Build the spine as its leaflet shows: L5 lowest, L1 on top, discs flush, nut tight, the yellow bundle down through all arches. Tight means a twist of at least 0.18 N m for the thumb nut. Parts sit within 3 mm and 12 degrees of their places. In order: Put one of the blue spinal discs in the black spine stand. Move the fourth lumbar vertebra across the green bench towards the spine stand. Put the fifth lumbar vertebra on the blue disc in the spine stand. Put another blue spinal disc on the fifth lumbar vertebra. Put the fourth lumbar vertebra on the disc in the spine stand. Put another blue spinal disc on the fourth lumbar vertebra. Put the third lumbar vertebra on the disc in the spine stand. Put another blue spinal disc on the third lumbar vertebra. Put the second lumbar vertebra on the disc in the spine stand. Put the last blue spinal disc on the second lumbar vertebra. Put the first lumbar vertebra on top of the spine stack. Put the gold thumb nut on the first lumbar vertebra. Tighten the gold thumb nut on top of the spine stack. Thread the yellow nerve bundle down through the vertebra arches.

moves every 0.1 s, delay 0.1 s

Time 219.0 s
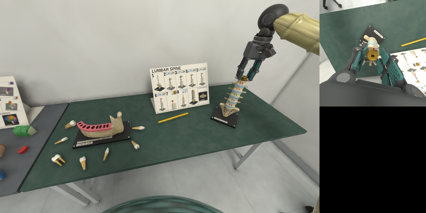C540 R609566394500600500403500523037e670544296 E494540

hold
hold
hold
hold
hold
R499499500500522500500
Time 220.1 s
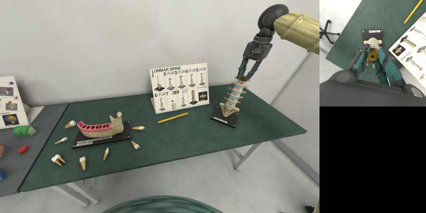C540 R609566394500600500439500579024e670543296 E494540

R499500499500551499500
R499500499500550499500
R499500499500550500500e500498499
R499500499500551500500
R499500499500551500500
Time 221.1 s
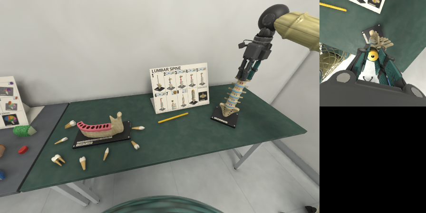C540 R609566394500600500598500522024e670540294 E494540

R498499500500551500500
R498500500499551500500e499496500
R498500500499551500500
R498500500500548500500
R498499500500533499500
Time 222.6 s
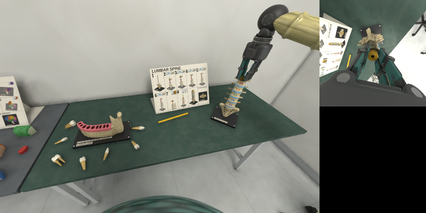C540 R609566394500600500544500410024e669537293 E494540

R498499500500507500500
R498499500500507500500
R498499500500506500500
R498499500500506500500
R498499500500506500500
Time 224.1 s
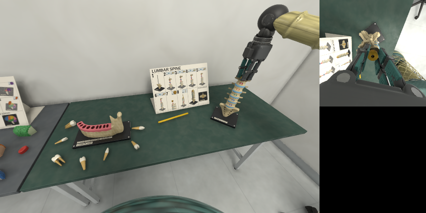C540 R609567394500600500508500400024e669535292 E494540

R498499500500518500500
R498499500500518500500
R498499500500514500500
R498499500500510500500
R499499500500499500500
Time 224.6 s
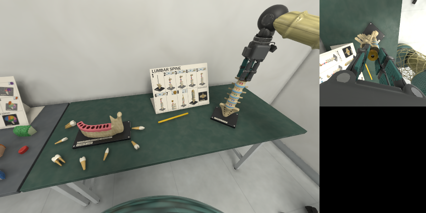C540 R609567394500600500482500402024e669535292 E494540

hold
hold
hold
hold
R499499500500502500500
R499499500500505500500
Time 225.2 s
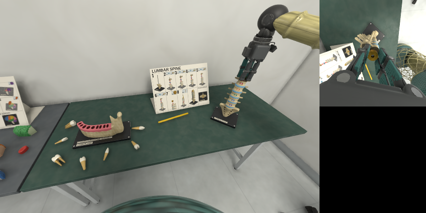C540 R609567394500600500482500402024e669534292 E494540

R499499500500506500500
R499499500500506500500
hold
R499499500500503500500
hold
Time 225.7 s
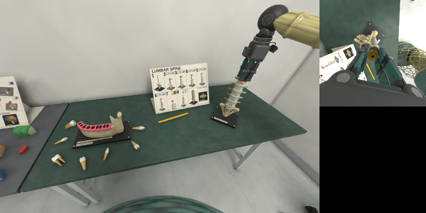C540 R609567394500600500476500403025e669534292 E494540

hold
R499499500500502500523
hold
hold
hold
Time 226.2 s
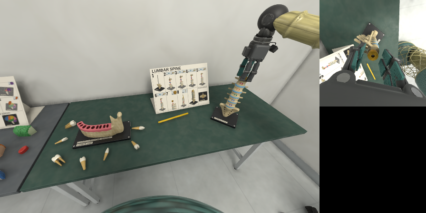C540 R609566394500600500474500403048e669534292 E494540

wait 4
R500500499
hold
hold
hold
R499492500
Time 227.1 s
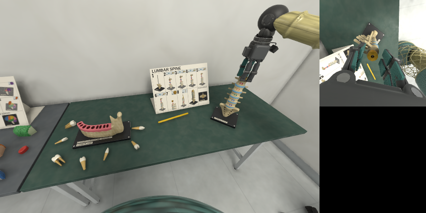C540 R610567394500600500473500404048e669534292 E494540

R499482500
R496469498500499500500e495490502
R490464495500497500500
R477483490500494500500
R465509485500491499500
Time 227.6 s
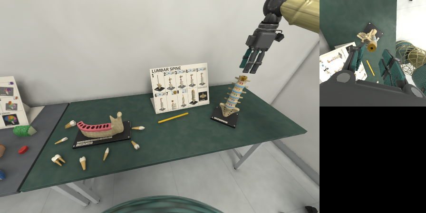C540 R607554393500600500476500403048e667530293 E494540

R460524485500490499500e499503505
R459529488500489500500
R461533491500489501500
R462536495500489501500
R465538499500489501500e493503516
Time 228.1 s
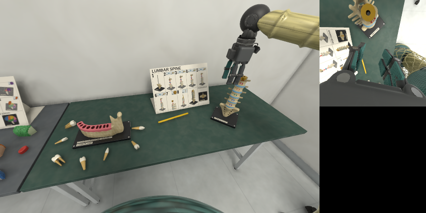C540 R586568386501600500496500400048e665529296 E494540

R467540503500489501503e491505520
R470542506500490501500e490505521
R473543509500490501500e488504522
R474544511500490501500e487505524
R476544513500491500500e486506525
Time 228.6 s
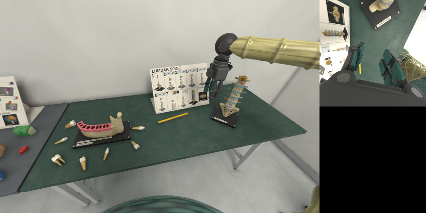C540 R570590389500600500515500401051e659530307 E494540

R479544516500491500500e485507525
R480545518500491501500e485509525
R482545519501492501500e484511526
R484544519501493501500e484512525
R487540518501493501500e485511522
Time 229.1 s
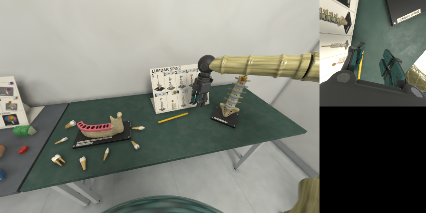C540 R560612398500600499529499404051e650534321 E494540

R489534516501494500500e487511519
R492524512501496500500
R495515507
R498506503
hold
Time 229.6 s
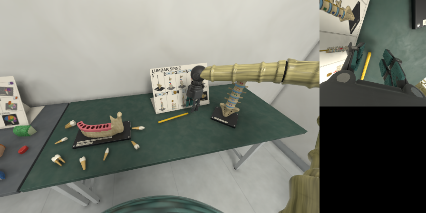C540 R555628405500600500538500407051e644538330 E494540

R500500500500499500500
hold
hold
R499505500500500500482
R498512501
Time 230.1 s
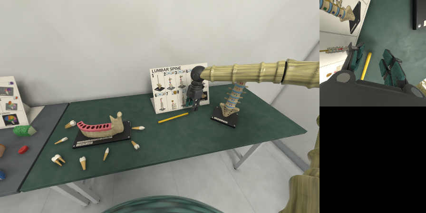C540 R555628405500600500538500408050e644538331 E494540

R499518502500501500500
R499521502e499510505
R499517501
R500512500
R500506500
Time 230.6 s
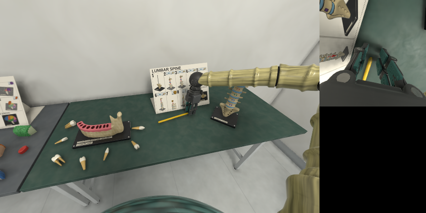C540 R555637406500600500538500407033e643542333 E494540

R499503499500500500467
R499502500
R500502500
R500501500
hold
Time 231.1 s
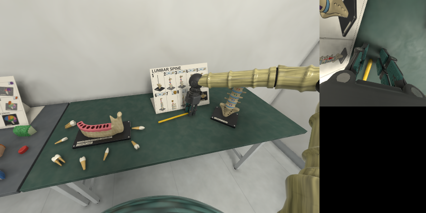C540 R555639406500600500538500407033e642543334 E494540

hold
hold
hold
hold
R499492500
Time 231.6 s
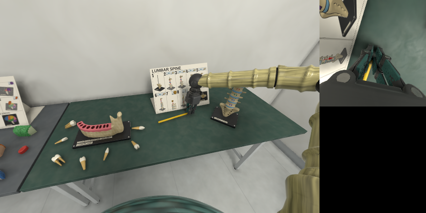C540 R555639406500600500538500407010e642543334 E494540

R499481500
R500466499501500499500e504488492
R500454499e504484490
R501448500501499497500e500479491
R501446500502499495500e496475492
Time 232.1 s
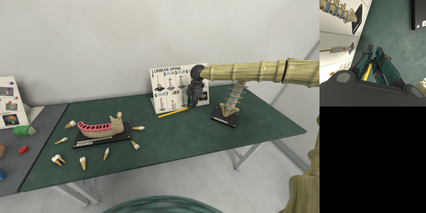C540 R555626406501600501538501407010e644538331 E494540

R502446499503499492500e493473493
R503445499503499490500e490471494
R504445500504499489500e487469494
R504445500505499487500e485467493
R505446500506498485500e483466493
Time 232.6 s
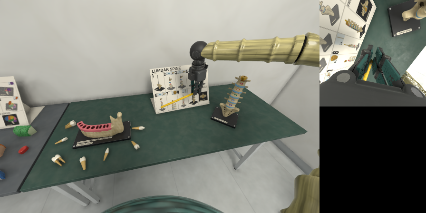C540 R557594406517598508540501408010e640523326 E494540

R505446500507498483500e482466493
R506445499508498482500e481466492
R506445499508498482500e481466490
R506445499508498483500e481468488
R506445500508498483500e481469487
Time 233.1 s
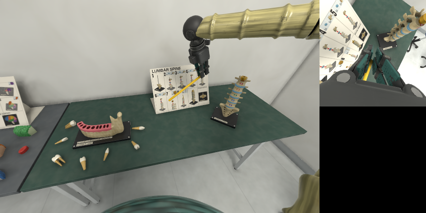C540 R561565406545587522544500410010e632506321 E494540

R506445500509498482500e476461481
R507445499509498482500e473456475
R508446498509498482500e479463475
R512447498509498483500e486473478
R517451498509498483500e492479478
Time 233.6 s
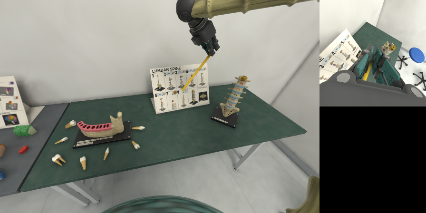C540 R565536405568564537548500412010e621486311 E494540

R520454497510498483500e497483477
R524457496510498482500e502486475
R529460495510498483500e507489474
R536466494510498483500e515493472
R542472492510498483500e521498470
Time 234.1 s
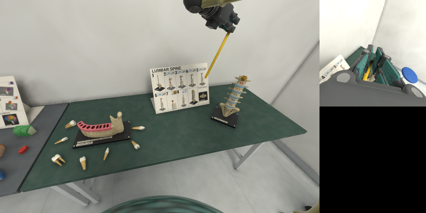C540 R577514403580537547551500414010e621478298 E494540

R547480491509498485500e527504470
R550487491508498487500e536515474
R547495491507499489500e538520479
R541501493506499491500e531518482
R528502495504499494500e521512486
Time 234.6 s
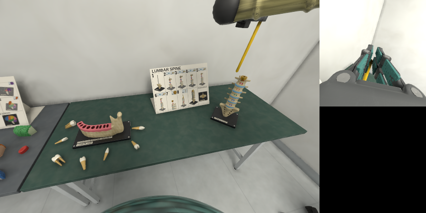C540 R604505398584505554554500416010e636483283 E494540

R516501496502500497500e512508491
R507500498
R501501500500500499500
hold
hold
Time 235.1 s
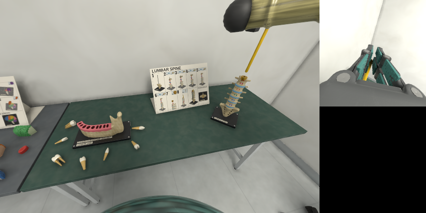C540 R610505397584500555555500416010e643486278 E494540

R500507499
R501515499
R501519500
R500519500
R499519500
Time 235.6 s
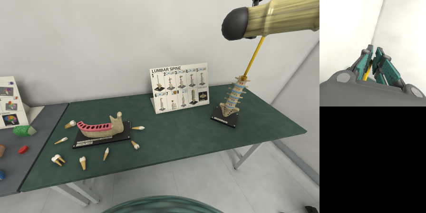C540 R611511397584500555555500416010e643487280 E494540

R499520500e503507509
R499525500e504509511
R500532500e503509512
R499536500e501508514
R499537500e501509515
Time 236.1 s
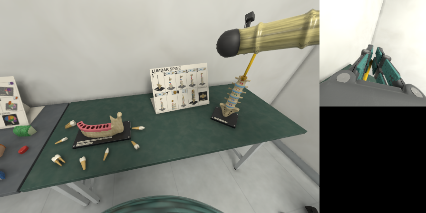C540 R611524397584500555555500416010e645491284 E494540

R499537500e501510516
R500538500e499508516
R499537500e488496514
R498534500e478485512
R498525499e479485510
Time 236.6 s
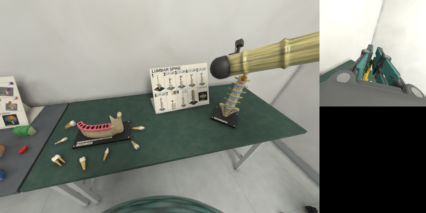C540 R611545397584500555555500416010e643494293 E494540

R498516499e486491507
R500508499e493496503
hold
hold
hold
